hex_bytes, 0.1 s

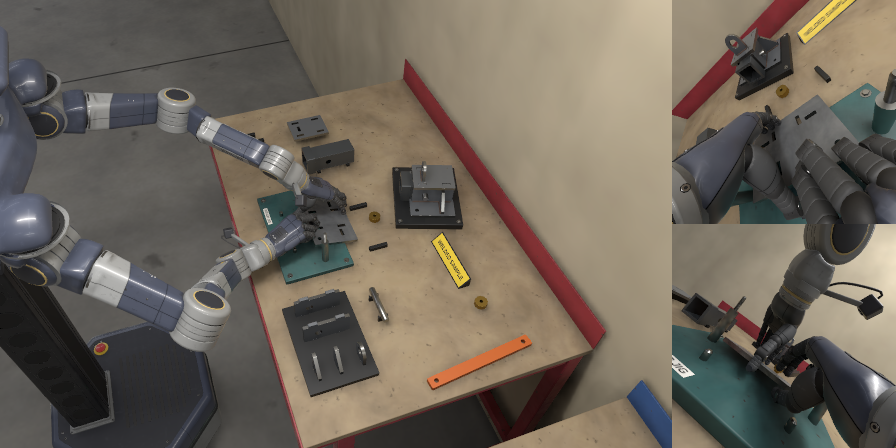R -73 1154 965, 58 67 47, 52 -74 42, 24, tips 15 27 124, 24 66 126, 6 66 125, -10 40 66, -22 39 59. L -48 1167 1027, -8 100 -2, -93 -8 -36, 96, tips 15 21 118, 22 -115 119, 4 -116 120, -13 -116 117, -28 -113 96. Base. Camera 1197, 0 76 65, 100 0 0

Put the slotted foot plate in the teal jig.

800800800800800800BFB80080080080080080080080080080080080080080080080880880C800800800000800800800800800800800800800800800800800800800800800800
